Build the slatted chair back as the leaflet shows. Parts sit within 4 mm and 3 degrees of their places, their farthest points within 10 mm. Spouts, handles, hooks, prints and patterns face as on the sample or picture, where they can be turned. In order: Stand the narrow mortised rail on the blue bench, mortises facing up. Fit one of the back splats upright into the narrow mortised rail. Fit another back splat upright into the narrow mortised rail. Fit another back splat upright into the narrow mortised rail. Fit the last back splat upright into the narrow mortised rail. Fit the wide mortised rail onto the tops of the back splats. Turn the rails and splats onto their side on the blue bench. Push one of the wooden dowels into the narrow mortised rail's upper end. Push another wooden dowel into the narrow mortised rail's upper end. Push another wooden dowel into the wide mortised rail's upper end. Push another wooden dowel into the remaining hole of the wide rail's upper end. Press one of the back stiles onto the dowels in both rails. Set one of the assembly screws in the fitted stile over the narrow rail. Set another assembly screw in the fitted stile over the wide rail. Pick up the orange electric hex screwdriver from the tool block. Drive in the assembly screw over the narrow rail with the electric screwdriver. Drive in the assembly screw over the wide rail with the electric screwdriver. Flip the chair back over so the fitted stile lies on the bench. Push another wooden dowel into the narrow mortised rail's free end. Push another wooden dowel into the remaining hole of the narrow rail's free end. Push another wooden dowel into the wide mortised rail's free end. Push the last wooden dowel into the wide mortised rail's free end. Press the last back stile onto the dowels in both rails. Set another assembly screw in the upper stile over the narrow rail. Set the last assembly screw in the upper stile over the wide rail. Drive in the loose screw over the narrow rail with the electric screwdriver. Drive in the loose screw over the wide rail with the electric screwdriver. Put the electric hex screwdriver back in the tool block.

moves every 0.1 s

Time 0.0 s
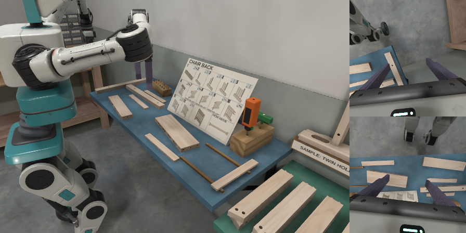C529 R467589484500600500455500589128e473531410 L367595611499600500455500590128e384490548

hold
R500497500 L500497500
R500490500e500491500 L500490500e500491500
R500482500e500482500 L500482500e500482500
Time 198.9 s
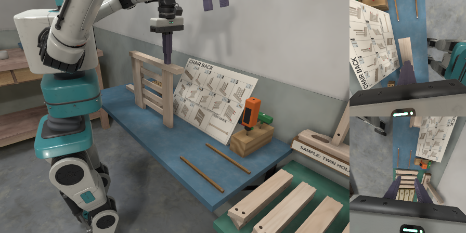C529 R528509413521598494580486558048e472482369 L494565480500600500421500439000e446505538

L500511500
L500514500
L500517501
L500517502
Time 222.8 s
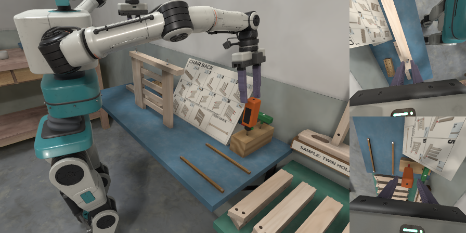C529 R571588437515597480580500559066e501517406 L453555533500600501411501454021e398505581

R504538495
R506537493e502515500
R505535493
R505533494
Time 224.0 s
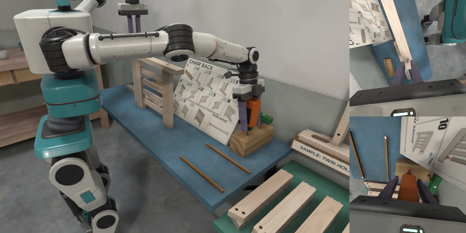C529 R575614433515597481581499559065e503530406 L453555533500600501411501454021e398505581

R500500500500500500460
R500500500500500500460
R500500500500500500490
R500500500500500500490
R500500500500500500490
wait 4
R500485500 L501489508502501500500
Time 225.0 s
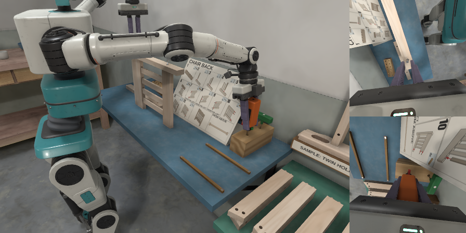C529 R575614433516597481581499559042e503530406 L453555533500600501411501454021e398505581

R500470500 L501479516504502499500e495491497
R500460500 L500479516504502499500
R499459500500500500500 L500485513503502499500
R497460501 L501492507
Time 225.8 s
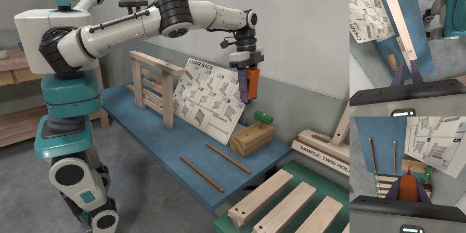C529 R567583434517597483580496560042e499511396 L454546540502600506410504457021e396502580

R458465503502500498500
R458465504502500498500
R458464504502499499500
R457464505502499499500
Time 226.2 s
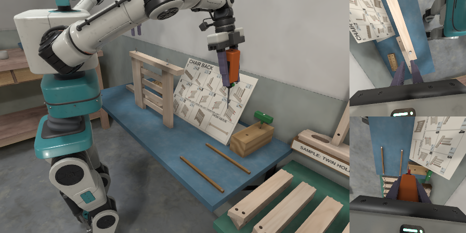C529 R549568435521597486579491561042e492499382 L454546540502600506410504457021e396502580

R458465504502499499500
R461467504502500499500
R465470504502500500500
R473477503
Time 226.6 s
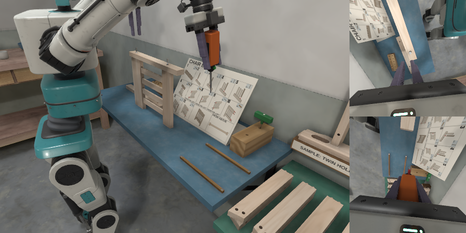C529 R534555436524596489578488561042e485493375 L454546540502600506410504457021e396502580

R482484502501500500500
R491492501
hold
hold
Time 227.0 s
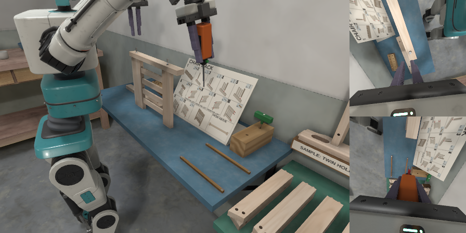C529 R527550437524597490578487561042e483491374 L454546540502600506410504457021e396502580

R500499501
hold
hold
hold
R500499501
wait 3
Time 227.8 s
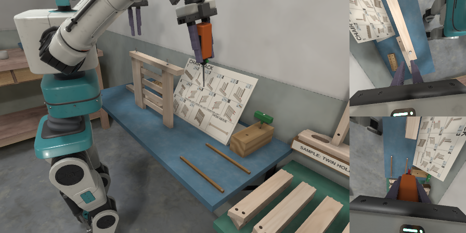C529 R527550437524597490578487561042e484491374 L454546540502600506410504457021e396502580

B500500504
B500500514
B500500528
L499500501 B500500541
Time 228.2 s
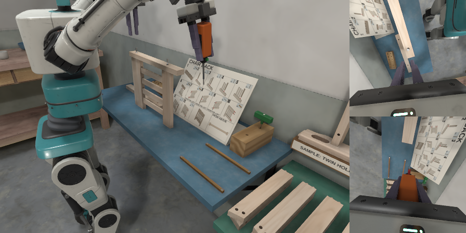C529 R528550445524597492574487566042e487491378 L448546543501600506413504452021e391502580

R499498502 B500500553
R499499502500499500500 B500500562
L499500501 B500500569
B500500571
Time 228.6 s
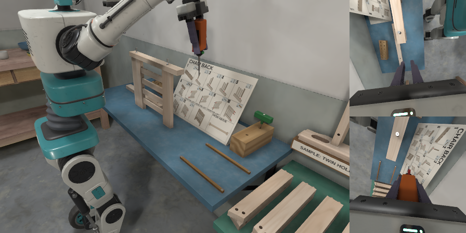C529 R526550473525597497559487579042e499491397 L429546553500600506424504435021e367502578

L499500500 B500500571
R500498500 B500500567
B500500561
B500500552
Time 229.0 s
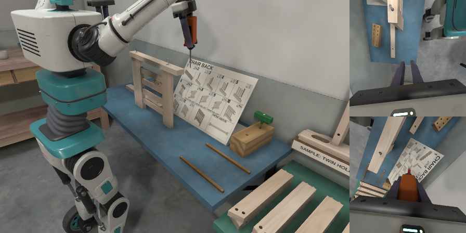C529 R519550499526597502543487590042e508491421 L408546559499600506438504422021e341502570

B500500540
R500499499 B500500526
L501500499 B500500512
R501499498 L502500499
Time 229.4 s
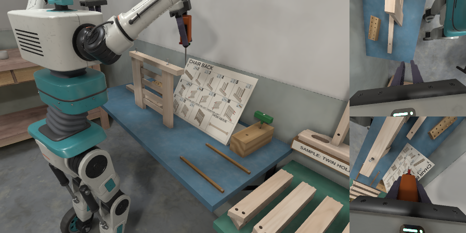C529 R516550508526597503536487592042e510491431 L401546560499600506444504418021e331502566

hold
hold
hold
L501496497498496498530
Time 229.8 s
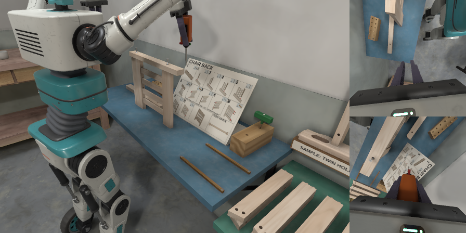C529 R516550507525597504536487592042e510491430 L401546559499600506444504417021e332502566

L502492494495491497500
L503490493493487496500
L504491493492485496500
L504495492492484496500
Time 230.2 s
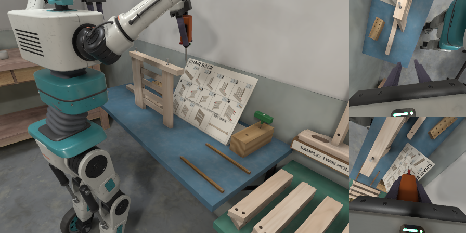C529 R516550507525597504536487592042e510491431 L403542556505600495462497408051e330502565

L504498492491484496500
L504501493491484497500
L504504494491484498500
L504507494491485498500
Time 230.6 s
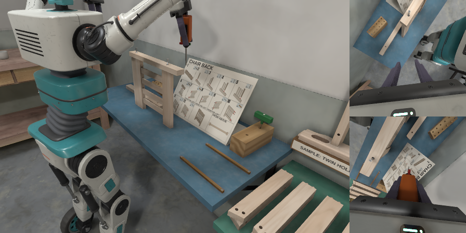C529 R516550507525597504536487592042e510491431 L405543553511598484486485402051e328504566

L505509494490485498500
L505512495490484499500e492507500
L505513495490484500500
L505514496490485500500
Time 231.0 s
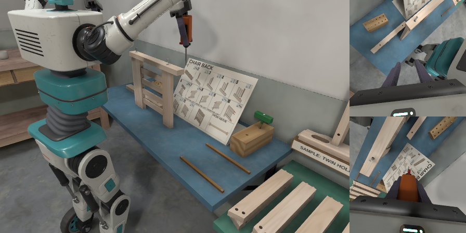C529 R516550507525597504536487592042e510491431 L407547551517595474506472404051e324508566

L505516497490485500500
L505517497490485501500
L506517497490485502500
L507517497490486502500
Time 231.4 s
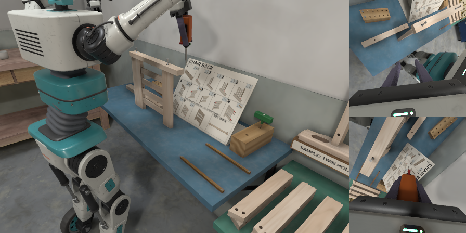C529 R516550507525597504536487592042e510491431 L410556550523590463530457415051e322513567

L507518498489486502500
L507518499489485502500
L507517499489485503500
L507517498489486503500
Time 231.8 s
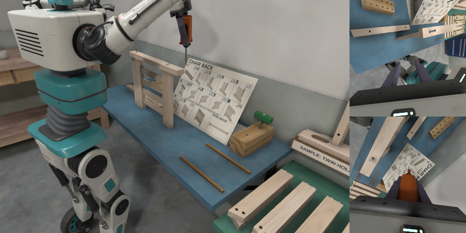C529 R516550507525597504536487592042e510491431 L413564549529583453550445433051e320517567

L508517499489486503500
L509517500488487503500e500505501
L509516500488487504500
L509515500488487504500
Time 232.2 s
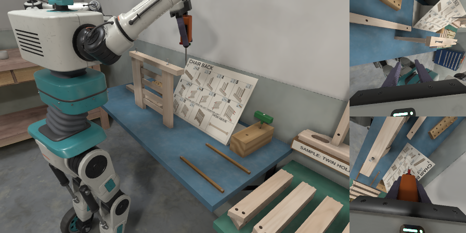C529 R516550507525597504536487592042e510491431 L417571549535576445565438455051e320520568

L509515500488487504500
L510514500487488505500
L510513500487488505500
L511513500487488505500
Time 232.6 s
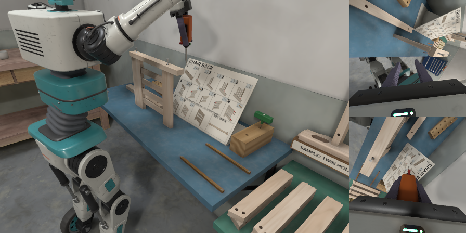C529 R516550507525597504536487592042e510491431 L421577549541567438575437481051e322524569

L510512500487489505500
L510511501487489505500
L511511500486489505500
L512511500486490505500
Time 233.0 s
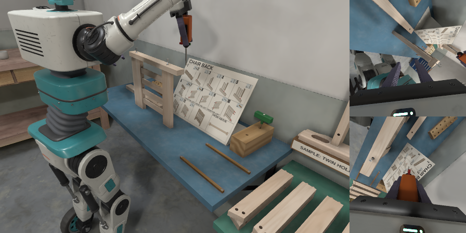C529 R516550507526597504536487592042e510491431 L426583549547556432581442508051e324528571

L512510500486491505500
L512510500485491505500
L512510499485491505500
L512510499484492505500
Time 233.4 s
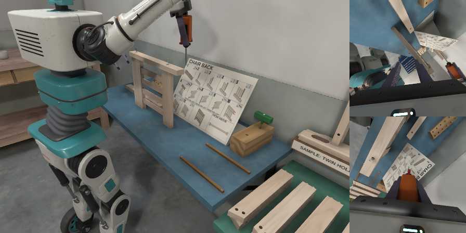C529 R516550507525597504536487592042e510491431 L432587549552544427583453531051e329533573

L513510499484492505500
L513511498484493505500
L512512497484494504500
L512514497483495504500e516516502
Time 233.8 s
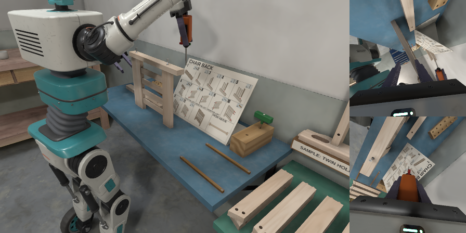C529 R516550507525597504536487592042e510491431 L437592548556531423582467547051e335540574

L512515496483495504500
L513517495483496504500
L512519495483497504500
L511519495484498503500
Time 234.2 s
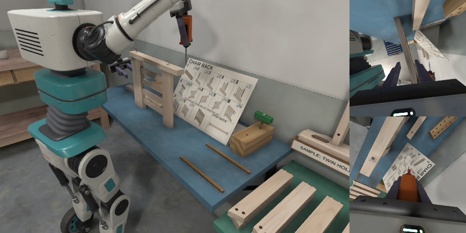C529 R516550507526597504536487592042e510491430 L443600546560511421580489559051e343550574

L509519495486499502500
L507515495489500501500
L505511497492500501500
hold
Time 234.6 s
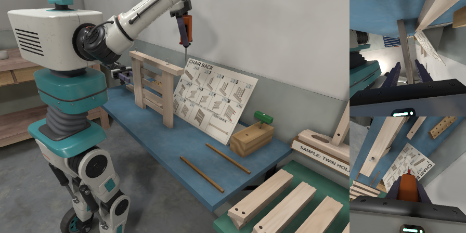C529 R516550507525597504536487592042e510491430 L445606544560500420580500560051e351560572

L500502499
hold
hold
hold
L509500489500499500500
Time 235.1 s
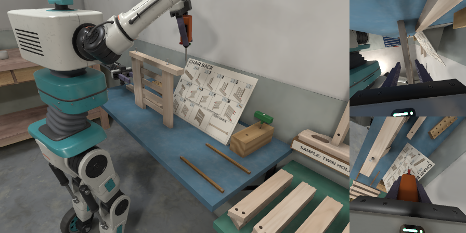C529 R516550507525597504536487592042e510491430 L445607544560500420580500560051e351561572

L517500477
L521500470
L522499470
L522499470500499500500e512502499
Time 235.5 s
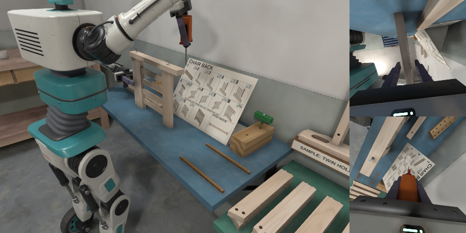C529 R516550507525597504536487592042e510491431 L454606532560500420580500560051e354562571

L521500471
L517500476
L512500483
L506500491
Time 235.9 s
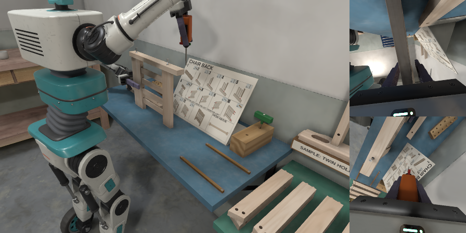C529 R516550507525597504536487592042e510491431 L462606522561500421579500561051e359563570

L502500497
hold
L500500500500500500460
L500500500500500500460
L500500500500500500460
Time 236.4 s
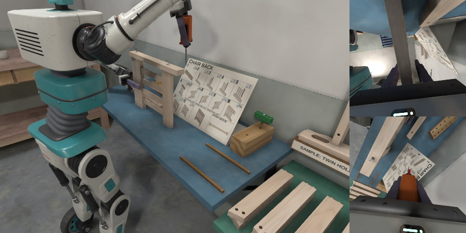C529 R516550507525597504536487592042e510491431 L462606521561500421579500561040e360564570

L499500500500500500460
hold
hold
hold
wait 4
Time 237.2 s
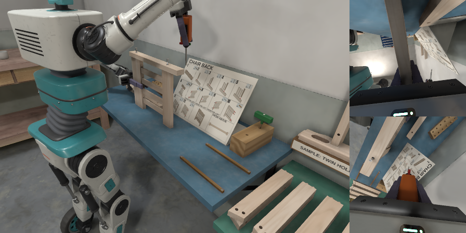C529 R516550507525597504536487592042e510491431 L462606521561500421579500561020e359564570

R497492490499497499500
R494485478497493499500
R491478470496490499500
R489475467495489499500
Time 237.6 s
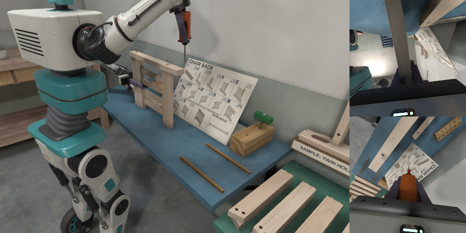C529 R514544499527596503527489596042e510491424 L462606521561500421579500561020e359564570

R484474467495489500500
R480475468494490501500e494495481
R479478472495492502500e493494486
R482481477495493502500e494495489 L500500501
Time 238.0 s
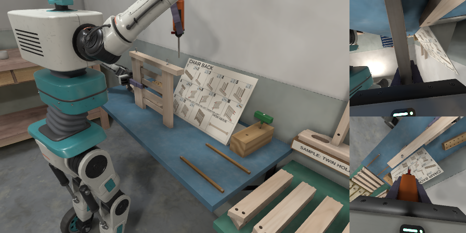C529 R506534485526597501513496599042e508489415 L462606521561500421579500561020e359564570

R486485483496494502500
R490489489497496501500
R495494495
hold
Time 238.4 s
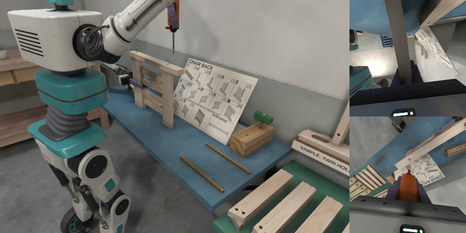C529 R502529480524597498506500600042e507488413 L462606521561500421579500561020e359564570

R500499500
hold
hold
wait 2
R492500501501500501500
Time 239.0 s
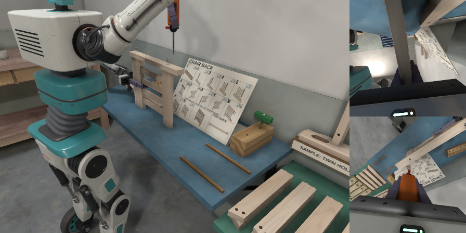C529 R502529480524597498506500600042e507488413 L462606521561500421579500561020e359564570

R486502501
R485505501
R487507501
R492507501
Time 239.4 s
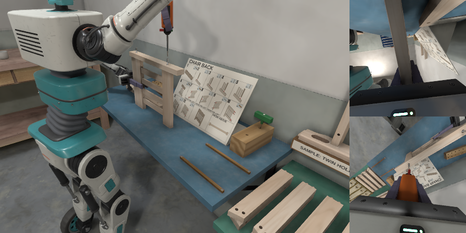C529 R496532480524597499506500600042e506487414 L462606521561500421579500561020e359564570

R497505500
R500504500
R500504500
R499503501
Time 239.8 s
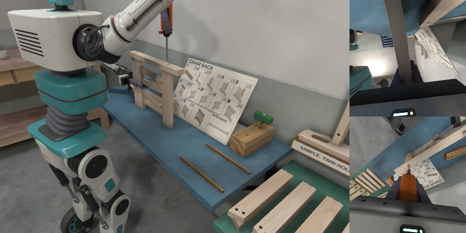C529 R495534480524597499507499600042e507488414 L462606521561500421579500561020e359564570

hold
hold
R500502500
R500502498
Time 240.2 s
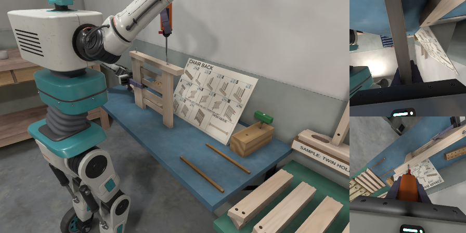C529 R495534480524597499506499600042e507488414 L462606521561500421579500561020e359564570

R501502498
R502502499
R502502501
R501502502
